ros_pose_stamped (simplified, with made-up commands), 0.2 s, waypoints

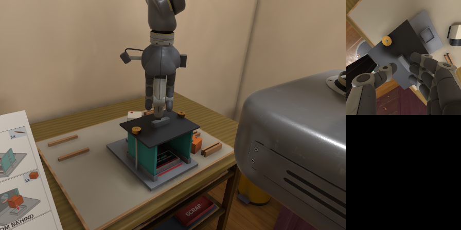R 519 5 213, 0 0 -100, 81 -58 0, 28, tips 0 -27 176, 30 25 178, 0 25 178, -30 24 178. Base. Camera 19 363 504, 69 -57 -45, -61 -79 7
pose: {position: {x: 0.5189, y: 0.0048, z: 0.2129}, orientation: {x: 0.890, y: 0.456, z: 0.000, w: 0.002}}
gripper: {position: 0.0282}
thumb: {thumb_x: 0.0000, thumb_y: -0.0269, thumb_z: 0.1764}
index: {index_x: 0.0303, index_y: 0.0245, index_z: 0.1778}
middle: {middle_x: 0.0000, middle_y: 0.0246, middle_z: 0.1781}
ring: {ring_x: -0.0303, ring_y: 0.0245, ring_z: 0.1777}
base: {forward: 0.0000, left: 0.0000, turn_left: 0.000}

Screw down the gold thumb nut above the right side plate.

pose: {position: {x: 0.5201, y: -0.0152, z: 0.2128}, orientation: {x: 0.759, y: 0.651, z: 0.001, w: 0.002}}
gripper: {position: 0.0285}
thumb: {thumb_x: 0.0000, thumb_y: -0.0262, thumb_z: 0.1763}
index: {index_x: 0.0303, index_y: 0.0243, index_z: 0.1777}
middle: {middle_x: 0.0000, middle_y: 0.0245, middle_z: 0.1782}
ring: {ring_x: -0.0303, ring_y: 0.0242, ring_z: 0.1776}
base: {forward: -0.0002, left: 0.0000, turn_left: 0.000}
